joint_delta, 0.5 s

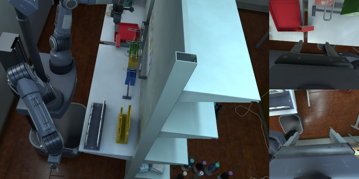R joints 51 -3 -5 93 -12 73 -54, 225 -548 223, 0 0 -100, 0 -100 0, 110. L joints -48 20 -79 87 3 79 -29, 408 379 261, 1 0 -100, 0 -100 0, 80. Torso joints 560. Base. Camera 459 -895 1436, 7 55 -83, 99 7 13

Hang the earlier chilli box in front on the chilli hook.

L479482483521481491504500 B500500500
